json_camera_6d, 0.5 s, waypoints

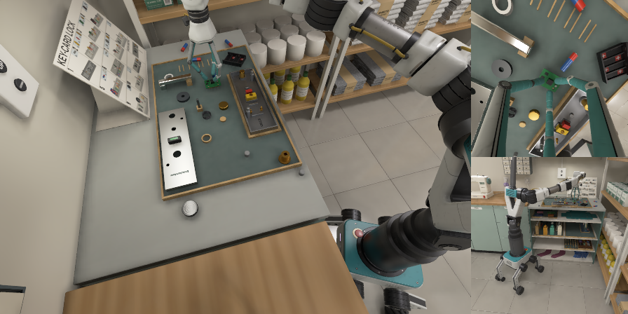R -89 -295 848, 8 53 84, 97 -24 7, 26, tips 0 -19 200, 17 10 200, -17 10 200. Base. Camera 1466, -7 -53 -84
{"arm": {"position": [-0.089, -0.295, 0.848], "rotation": [-0.237, -0.810, 0.536, 0.969, -0.240, 0.066], "gripper": 0.026, "thumb": [0.000, -0.019, 0.200], "index": [0.017, 0.010, 0.200], "middle": [-0.017, 0.010, 0.200]}, "base": [0.000, 0.000, 0.000]}

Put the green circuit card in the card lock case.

{"arm": {"position": [-0.088, -0.286, 0.862], "rotation": [-0.237, -0.810, 0.536, 0.969, -0.239, 0.066], "gripper": 0.026, "thumb": [0.000, -0.019, 0.199], "index": [0.017, 0.010, 0.200], "middle": [-0.016, 0.010, 0.200]}, "base": [0.000, 0.000, 0.000]}
